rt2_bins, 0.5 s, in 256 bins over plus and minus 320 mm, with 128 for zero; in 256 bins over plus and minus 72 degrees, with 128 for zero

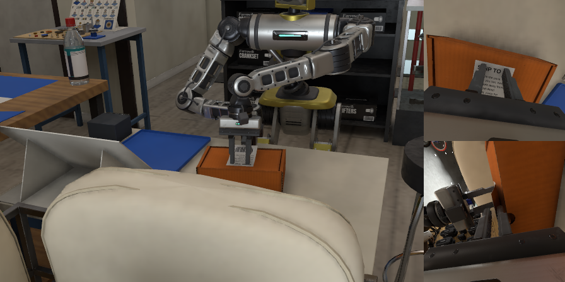R 457 -64 96, 99 14 -10, -10 -1 -99, 13. L 551 -53 91, 17 2 -99, 14 -99 0, 32. Base. Camera 1684 282 640, -87 -32 -38, -33 94 -4

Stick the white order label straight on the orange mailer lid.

0 115 126 122 128 128 128 225 127 128 128 128 128 128 181 128 128 128
